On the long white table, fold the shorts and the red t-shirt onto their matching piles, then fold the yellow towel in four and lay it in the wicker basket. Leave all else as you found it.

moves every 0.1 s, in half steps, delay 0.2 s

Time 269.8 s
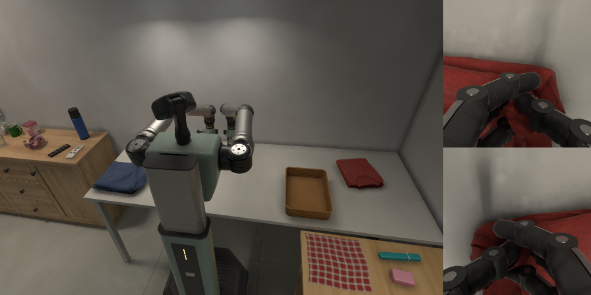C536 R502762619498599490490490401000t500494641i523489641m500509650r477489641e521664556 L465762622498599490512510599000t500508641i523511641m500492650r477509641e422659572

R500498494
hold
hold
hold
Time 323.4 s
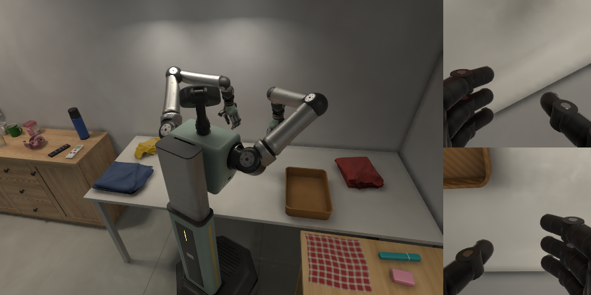C536 R556709568505600507401504512045t500468645i523530646m500531647r477531647e575621498 L488709610505600507431498573045t500532645i523470647m500469647r477470646e404621599

B470563572
B471561569
B472560567
B474555562
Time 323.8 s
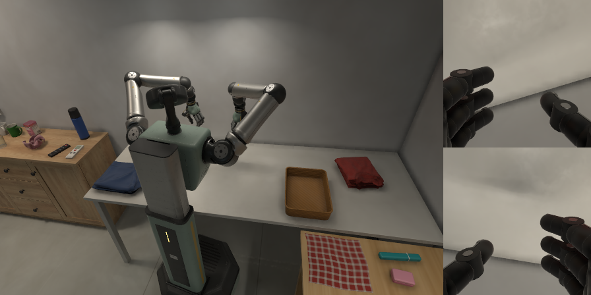C536 R504709590503600508401504490045t500468645i523530646m500531647r477531647e538621526 L428709616503600508417498556045t500532645i523470647m500469647r477470646e349621587

B476552560
B478548554
B481543547
B483538542
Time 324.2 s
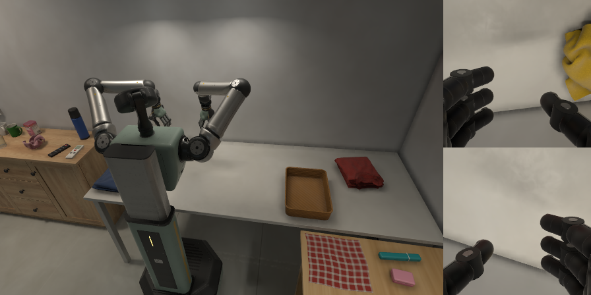C536 R457709599502600509404504471045t500468645i523530646m500531647r477531647e504621543 L377709611502600508408498539045t500532645i523470647m500469647r477470646e307622569

B486531535
B489524528
B493517519
B496511512
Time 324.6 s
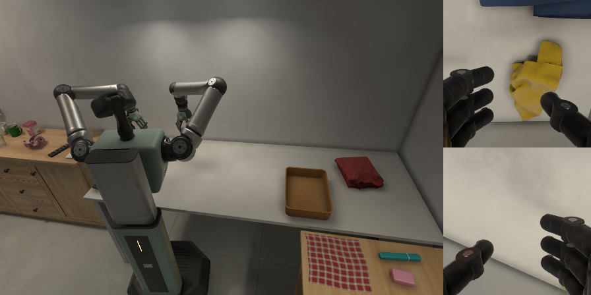C536 R425709600501600509408504460045t500468645i523530646m500531647r477531647e482621550 L346709602501600509404498528045t500532645i523470647m500469647r477470646e283622554

hold
hold
hold
hold
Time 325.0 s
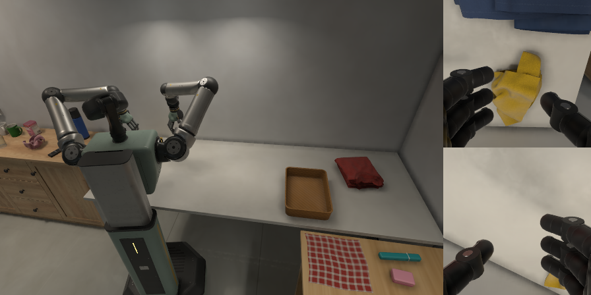C536 R418709600500600509410504457045t500468645i523530646m500531647r477531647e477621551 L338709600500600509403498525045t500532645i523470647m500469647r477470646e279622551

hold
hold
hold
hold
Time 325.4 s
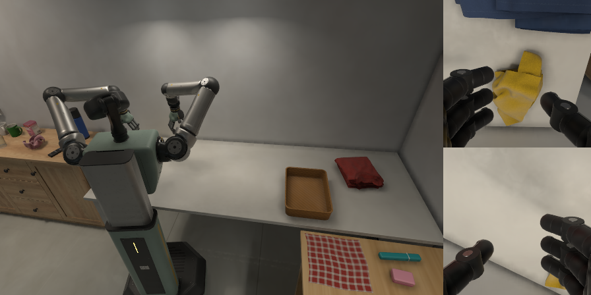C536 R419709600500600509410504457045t500468645i523530646m500531647r477531647e477621551 L339709600500600509403498525045t500532645i523470647m500469647r477470646e279622551

hold
B502500506
B507500520
B514501538
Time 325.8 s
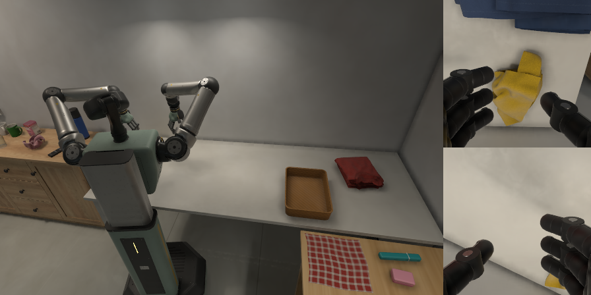C536 R418709601500600509410504457045t500468645i523530646m500531647r477531647e477621552 L338709600500600509403498525045t500532645i523470647m500469647r477470646e279622551

B519501552
B522501559
B522501558
B519501549
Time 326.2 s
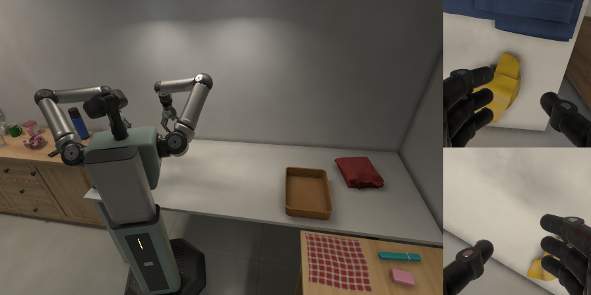C536 R399710613499600508417504444045t500468645i523530646m500531647r477531647e464621573 L320710601499600508401498510045t500532645i523470647m500469647r477470646e268622543

B513501536
B506500518
hold
hold
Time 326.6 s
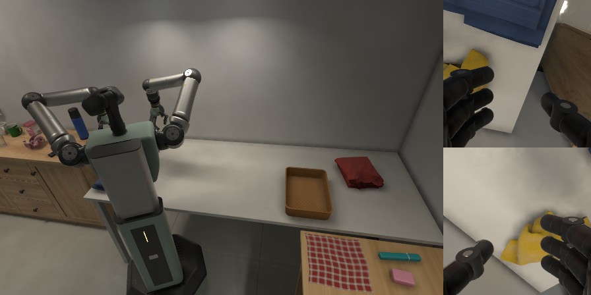C536 R382709621498600508424504435045t500468645i523530646m500531647r477531647e453621587 L305710600498600508400498499045t500532645i523470647m500469647r477470646e261621536

hold
hold
hold
hold
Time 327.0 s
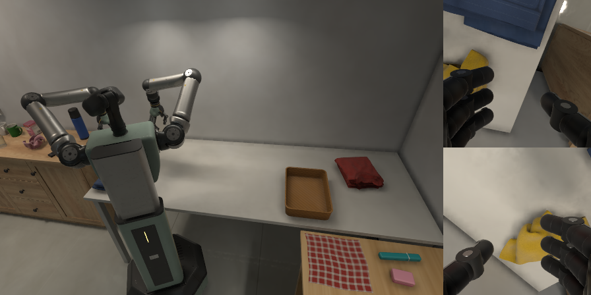C536 R383709620498600508424504436045t500468645i523530646m500531647r477531647e453621587 L306709599498600508400498499045t500532645i523470647m500469647r477470646e261622537

hold
hold
hold
R496510511500504500500t500501500i500499500m500499500r500498500 L504506504500504500500t500501500i500499500r500499500
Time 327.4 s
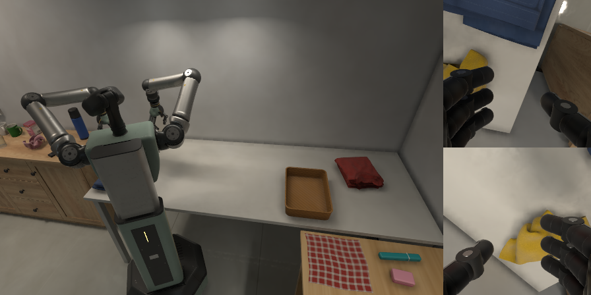C536 R383709620498600508424504436045t500468645i523530646m500531647r477531647e453621587 L306709599498600508400498499045t500532645i523470647m500469647r477470646e261622537

R490524525500508503500t500504500i500496500m500495500r500495500 L511514512500510500500t500504500i500496500m500496500r500496500
R482538540500514503500t500505500i500495500r500494500 L516524521500516500500t500505500i500495500m500495500r500495500
R480546550500518503500t500505500m500495500r500494500 L520530525500520500500
R477552555501518504500t500505500i500496500m500495500r500495500 L521532527500522500500
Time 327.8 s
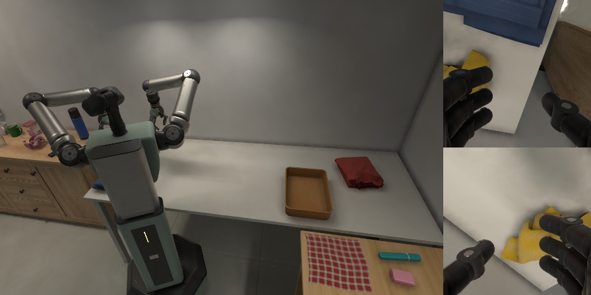C536 R381714626497600508420503440039t500470645i523527646m500527647r477527647e449624591 L308712602499600508400498506050t500534645i523467647m500466647r477467646e263623540

R478552554502518506500t500501500i500500501m500499500r500499500 L521530527501522499500
R478550554502518506500t500505499i500497500m500497499r500497499 L521530524501522499500
R478548554500518506500t500501500i500499500m500499500r500499500e459536526 L521530524501522499500
R477550555500520506500t500502500r500499500e457536524 L521532527501522499500
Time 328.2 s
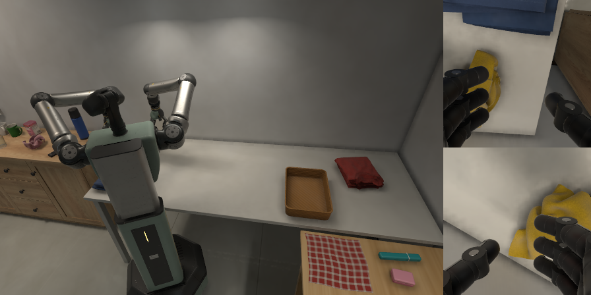C536 R376726638495599509412500452031t500474645i523525647m500524646r477523647e442632597 L313720608501600508403499523054t500537645i523465647m500465647r477465646e266626546

R477550555501518504500t500506498i500497499m500497499r500496499 L521532527501522499500
R477552555501518504500t500500501i500499500m500500501r500499500 L521532527500522500500
R477552555502518506500t500503500i500497500m500498500r500498500 L523532525500522500500
R480550555502518506500t500498501i500499501m500500501r500502501 L523532525501520499500
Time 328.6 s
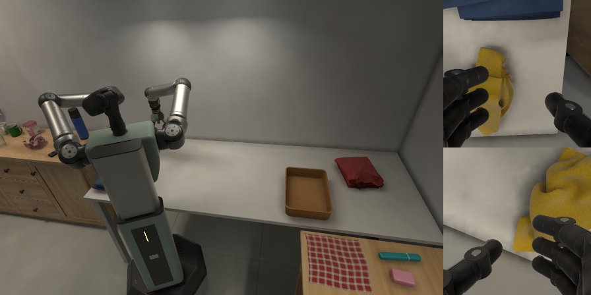C536 R371737651493599509406496465026t500478644i523523646m500522646r477520646e433641602 L317727615503600508408499539055t500537645i523465647m500465647r477465646e271630553

R478548554501518504500 L520532525501520499500
R477546550501518504500 L518528524501520499500
R479542545501516504500t500499500r500501500 L517526522500520500500
R484532536503512503500 L515520516500516500500e527510519
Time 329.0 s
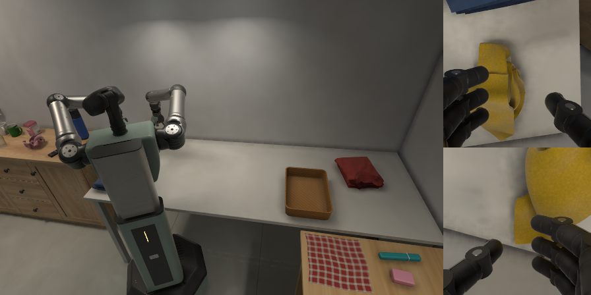C536 R366749664491599510403493479027t500477645i523522647m500522647r477522647e423652606 L322734621505600507415500553055t500537645i523465647m500465647r477465646e276634559

R490522525503510503500 L512514511501510499500
R496510511 L507504505
R499502501
hold
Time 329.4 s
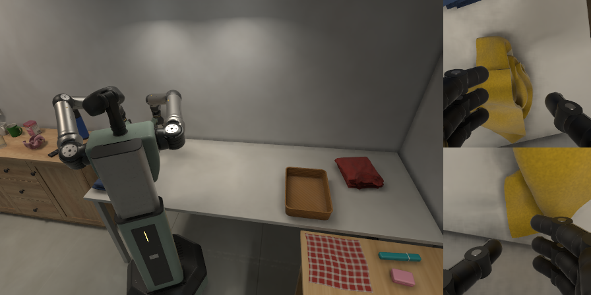C536 R363754670490599511401491486028t500476645i523522647m500522647r477522647e417659607 L325738624506600507420500560055t500537645i523465647m500465647r477465646e280636561

L499500499
hold
R499508501
R497520505
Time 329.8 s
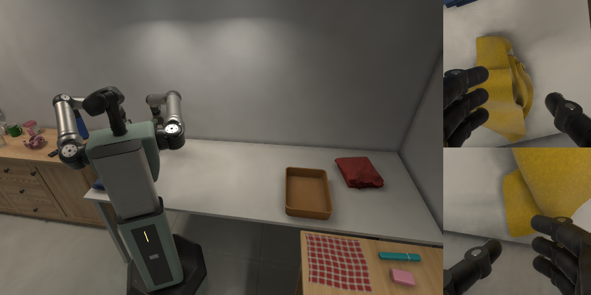C536 R363755670490599511401491486028t500476645i523522647m500522647r477522647e417659607 L324738624506600507420500560055t500537645i523465647m500465647r477465646e280636561

R494534508 L500498497
R491544508
R494546505
R497542500
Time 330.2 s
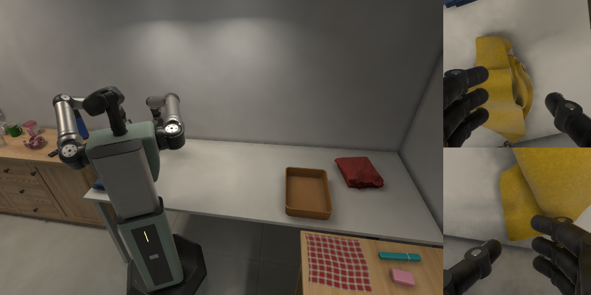C536 R362762672490599511401491486028t500476645i523522647m500522647r477522647e412665607 L324738624506600507420500560055t500537645i523465647m500465647r477465646e280636561

R500532497
R502522496
R502512496
hold
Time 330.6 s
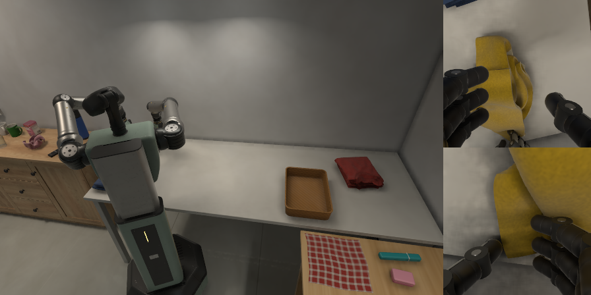C536 R361769673490599511401491486028t500476645i523522647m500522647r477522647e410670607 L324738624506600507420500560055t500537645i523465647m500465647r477465646e280636561

Ri500501500
hold
Rt500501500i500498500m500497500r500497500
Rt500505500i500496500m500494499r500494499
hold
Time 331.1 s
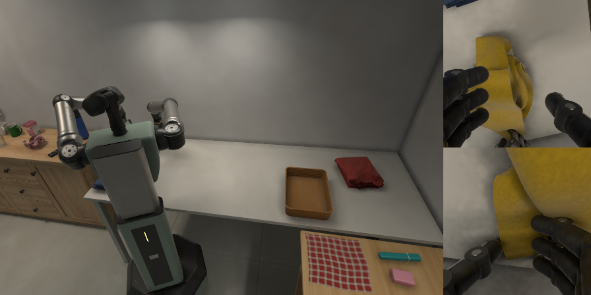C536 R361769673489599511401491486027t500476645i523522646m500521647r477522647e410671606 L324738624506600507420500560055t500537645i523465647m500465647r477465646e280636561

Ri500496500m500494500r500495500
Rt500505500i500496500m500495500r500496500
Rm500495500r500496500
Rt500504500i500496501m500494500r500495500
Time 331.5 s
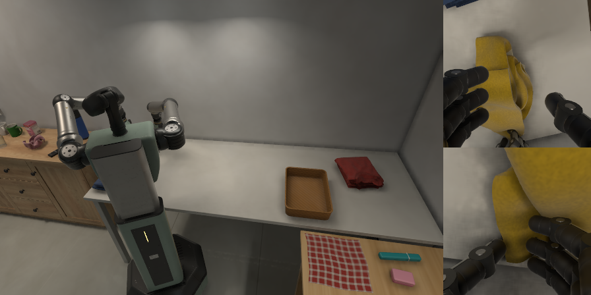C536 R361770673489599511401491486016t500481645i523519646m500515647r477515646e410671606 L324738624506600507420500560055t500537645i523465647m500465647r477465646e280636561

Rt500505500m500495500
Ri500496500m500494499r500495500
Rt500505500i500495500m500494499r500495500
Rt500505500i500495500m500494500r500495500
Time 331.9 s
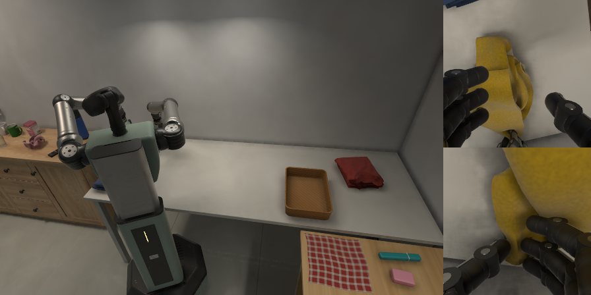C536 R361769673489599511401491486005t500486645i523517647m500510647r477510647e410671606 L324738624506600507420500560055t500537645i523465647m500465647r477465646e280636561

Rt500505500i500495500m500495500r500495500
Rt500506500i500501500m500493499r500495500
Rt500502499m500498499r500495500
Rt500506497i500498499m500495497r500498499
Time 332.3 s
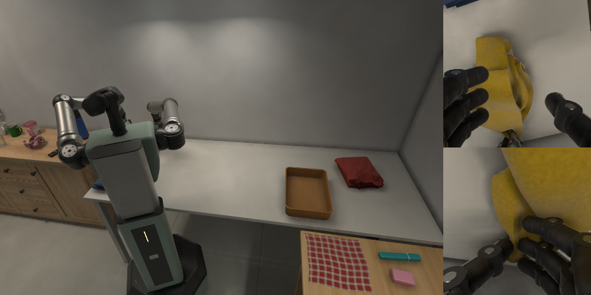C536 R361769673489599511401491486002t500488646i523514646m500508648r477505647e410671606 L324738624506600507420500560055t500537645i523465647m500465647r477465646e280636561

Rt500515493i500492498m500489496r500495497
Rt500522489i500488497m500485494r500491495
R504504496t500524487i500488496m500483493r500491495
hold
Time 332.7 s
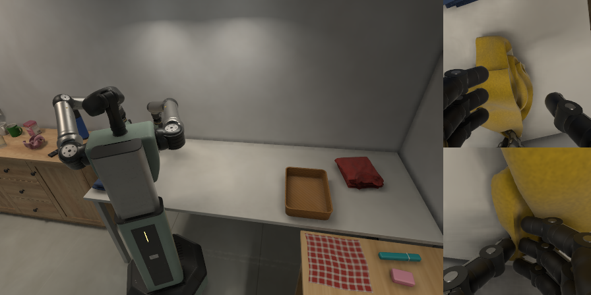C536 R361769673489599511401491486000t500491645i523509645m500509647r477499644e410671606 L324738624506600507420500560055t500537645i523465647m500465647r477465646e280636561

Rr500497499
hold
Ri500499500
hold
Rt500522487
hold
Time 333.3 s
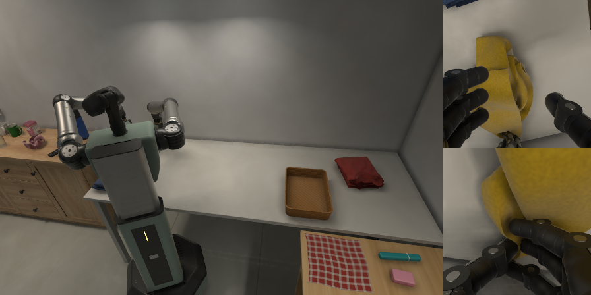C536 R361770673489599511401491486000t500492645i523502642m500509647r477492641e410670607 L324738624506600507420500560055t500537645i523465647m500465647r477465646e280636561

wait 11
R502500496 Lt500504500i500497500m500497500r500497500
R502496496 Lt500507500i500493500m500494500r500493500
R502492493 Lt500507500i500493500m500493500r500493500
R501488492 L500498497500502500500
R502482490m500481493 L499494496501504499500t500503500
R504474489 L495490494503504497500
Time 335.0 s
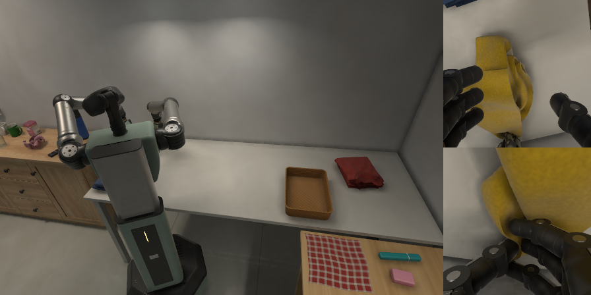C536 R361768672490599511401491486000t500493645i523502642m500510648r477492641e411669607 L324738624506600507420500560067t500543645i523458647m500458647r477458646e280636561

R501460480503500500500i500499500 L493486493504506496500
R500446473508498501500m500480492 L492484491505508493500
R500436470508498501500 L489482488505508493500
R503432470507498499500 L487482488505508493500
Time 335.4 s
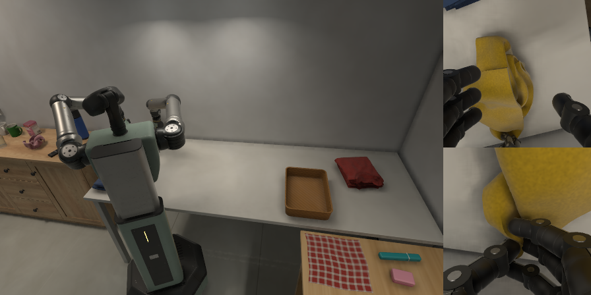C536 R361760669489598514401491485000t500494644i523501643m500511649r477492641e418662607 L323736623509599509423501564069t500544645i523458647m500457647r477458646e275635558

R502432472507498499500r500499500 L485482489505510493500
R502434472506500500500 L482482489506510492500
R503434470506498500500 L481482487506510492500
R503432470507498499500 L479480489505510493500
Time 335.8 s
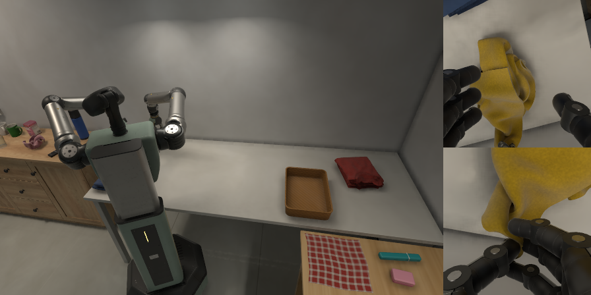C536 R361746663489597520402492484000t500494644i523501643m500511649r477492641e426652606 L320732621515598512428503569069t500544645i523458647m500457647r477458646e268634553

R503432470507500499500 L478480487505510493500
R503432470506498500500 L477480486506508492500
R506432471506498500500e521458484 L474480486505508490500
R505432469507498499500e517458483 L474480486503510492500
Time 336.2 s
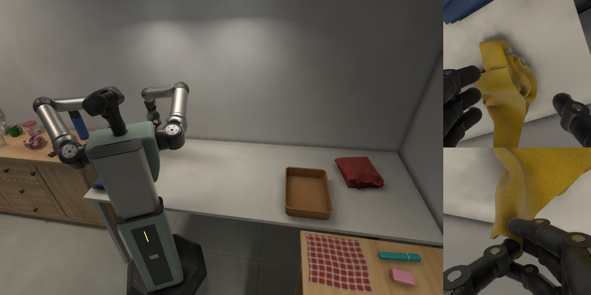C536 R362731657489596525402493482000t500494644i523501643m500511649r477492641e433643603 L315728619522596515433504574069t500544645i523458647m500457647r477458646e260633546

R506434471507500499500e517462483 L474482486505510493500
R506432473507500502500t500520488e515464481 L475484484506510492500
R507432475506498500500 L477484486506510492500
R507432475507498499500 L477486486505510493500
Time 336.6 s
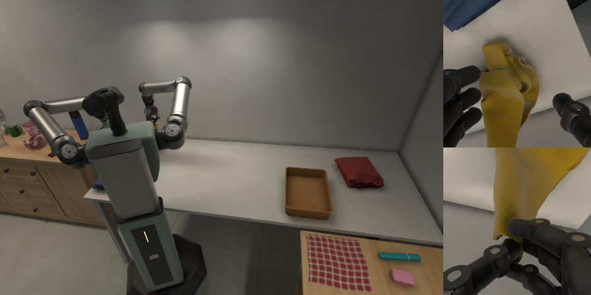C536 R363716651488594530402494481000t500494644i523501642m500511649r477492641e438634599 L309724616529594516439505579069t500544645i523458647m500457647r477458646e253634539

R506432476507498499500e510462478 L478486484506510492500
R506432476508498501500e506450468 L481488485506510492500
R507430478508498501500e508452466 L480488486506512492500e473522476
R510430478508498501500e509462471 L481490485508512491500e473526476
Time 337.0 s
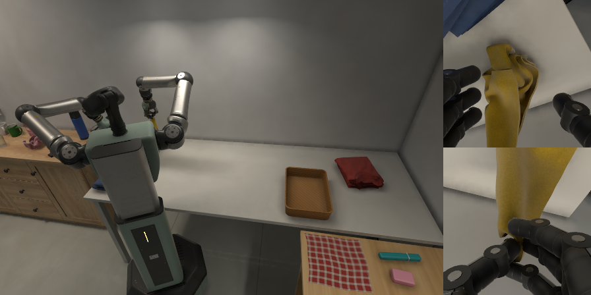C536 R364702646488593536402495479000t500494644i523501642m500511649r477492641e441625593 L305722613536591518446505584069t500544645i523458647m500457647r477458646e247636532

R508430479508498501500e510462469 L482492486508512491500e476522476
R510432481510498499500e505456461 L482490486506512492500
R510430481510500499500e505458461 L482490486505512490500
R508428479508498501500e508468466 L484490485506512489500
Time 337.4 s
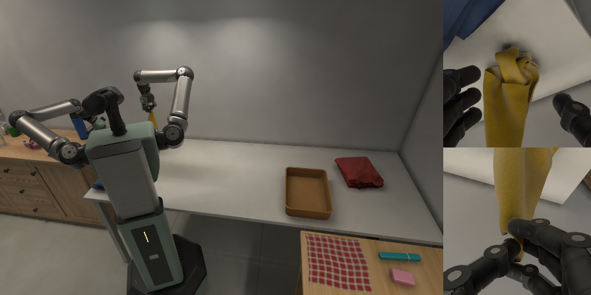C536 R366686642487590542403497477000t500494644i523501642m500511649r477492641e444615585 L300720610544588519454504589069t500544645i523458647m500457647r477458646e241640525

R510428481508498501500e510472469 L483492483508512491500
R511430482510498499500e507466462 L484494485508512491500
R511430482510498499500e504462454 L485494486508512491500
R511430482508498501500t500520488e504468456 L484494485508512491500
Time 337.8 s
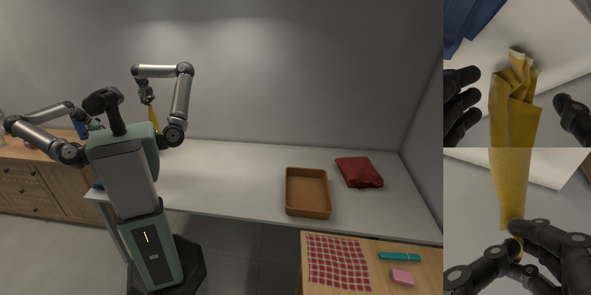C536 R368671638486586548403498476000t500494644i523501642m500511649r477492641e447608577 L297718607553583519463503593069t500544645i523458647m500457647r477458646e238643519

R512432484508500501500 L487494485506512492500e487522485
R512440487508500501500i500499499 L491496487503510492500e488522489
R509452492506498500500 L491498490503508495500e492518494
R507464493504498499500 L493498493503506495500e496510496
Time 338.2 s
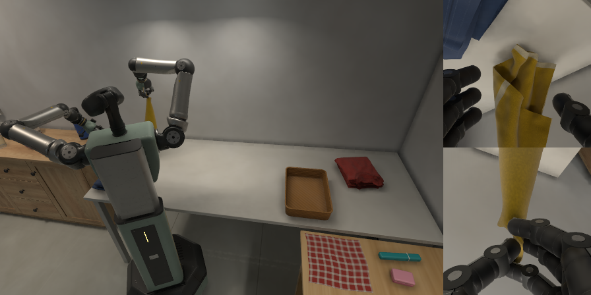C536 R369657635485583554403500475000t500494644i523501642m500511649r477492641e448602568 L293717605560578518471501596069t500544645i523458647m500457647r477458646e235647515

R506482495503500500500 L499498496
hold
R504498499
hold
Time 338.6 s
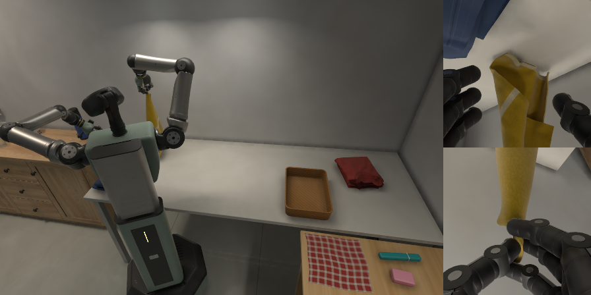C536 R370652634485582556403500474000t500494644i523500642m500511649r477492641e449601566 L292717604562576517474500596069t500544645i523458647m500457647r477458646e234649514

hold
hold
hold
hold
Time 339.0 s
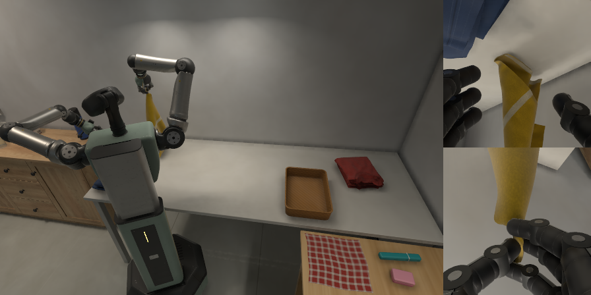C536 R370652635485582555403500474000t500494644i523500642m500511649r477492641e449601566 L292717604562576517473500596069t500544645i523458647m500457647r477458646e234649514

R504500499
hold
hold
hold
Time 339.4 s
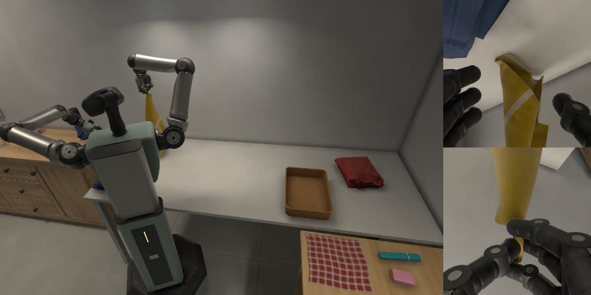C536 R370652635485582555403500474000t500494644i523500642m500511649r477492641e449601566 L292717604562576517473500596069t500544645i523458647m500457647r477458646e234649514

hold
hold
hold
hold
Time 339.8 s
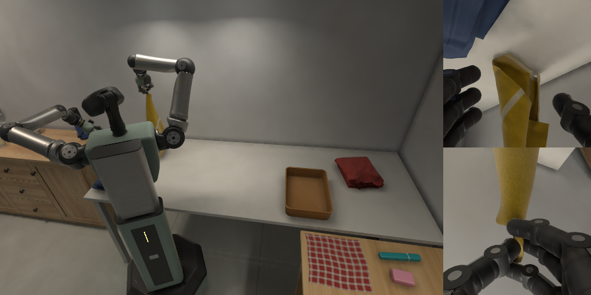C536 R370652635485582555403500474000t500494644i523500642m500511649r477492641e449601566 L292717604562576517473500596069t500544645i523458647m500457647r477458646e234649514

hold
hold
hold
hold
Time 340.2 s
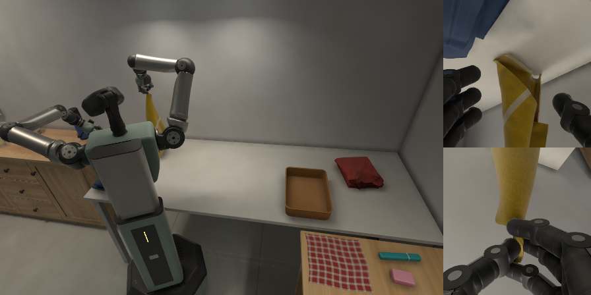C536 R370652635485582555403500474000t500494644i523500642m500511649r477492641e449601566 L292717604562576517473500596069t500544645i523458647m500457647r477458646e234649514

hold
hold
hold
hold
